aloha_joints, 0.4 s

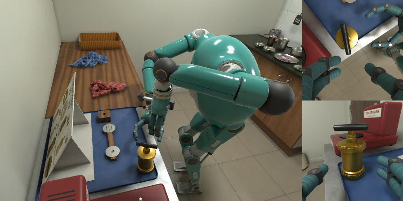R joints 96 10 -94 81 123 17 44, 404 344 90, 13 98 -15, 99 -13 1, 84, tips 0 -51 146, 12 50 147, -12 50 146. L joints 75 115 -43 113 -66 92 -90, 376 433 239, -1 -1 -100, -42 -91 2, 40, tips 0 30 145, 12 -28 146, -12 -28 146. Torso joints 420. Camera 463 943 737, -8 -80 -59, -100 5 7
[1.305, 2.010, -0.758, 1.974, -1.149, 1.600, -1.569, 0.32, 0.000, 0.030, 0.145, 0.012, -0.028, 0.146, -0.012, -0.028, 0.146, 1.673, 0.183, -1.634, 1.410, 2.138, 0.294, 0.771, 0.66, 0.000, -0.051, 0.146, 0.012, 0.050, 0.147, -0.012, 0.050, 0.146, 0.420]

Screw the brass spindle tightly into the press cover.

[1.306, 2.009, -0.757, 1.973, -1.149, 1.602, -1.567, 0.32, 0.000, 0.030, 0.145, 0.012, -0.028, 0.146, -0.012, -0.027, 0.146, 1.712, 0.238, -1.663, 1.500, 2.206, 0.336, 0.739, 0.67, 0.000, -0.052, 0.146, 0.012, 0.050, 0.146, -0.012, 0.049, 0.146, 0.420]
